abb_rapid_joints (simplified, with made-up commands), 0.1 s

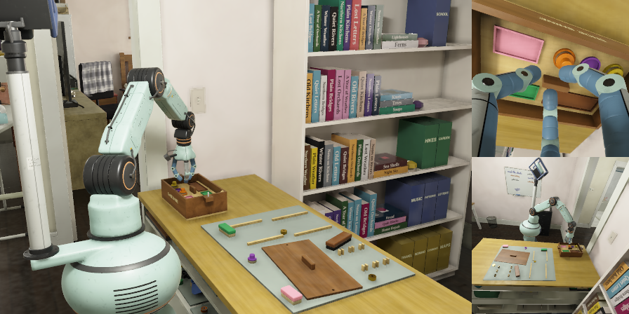R joints 40 43 81 7 49 -36, 458 -387 943, 7 -1 -100, 99 -15 7, 24, tips 0 -20 146, 17 10 146, -17 10 146. Torso joints 304. Base. Camera -1361 248 1586, 87 -41 -28, -43 -90 -1
MoveAbsJ [40.4,43.0,80.8,7.4,48.6,-36.3], v10, fine, tool0;
g_MoveTo 24.1;
Set_thumb [0.0,-20.4,146.5];
Set_index [17.1,9.7,146.5];
Set_middle [-17.4,9.9,146.4];
Set_torso [303.9];
Set_base [0.0,0.0,0.0];

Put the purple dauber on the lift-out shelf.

MoveAbsJ [44.0,38.4,89.7,7.7,45.1,-38.4], v400, fine, tool0;
g_MoveTo 24.6;
Set_thumb [0.0,-20.6,146.5];
Set_index [16.5,9.8,146.4];
Set_middle [-17.9,10.1,146.4];
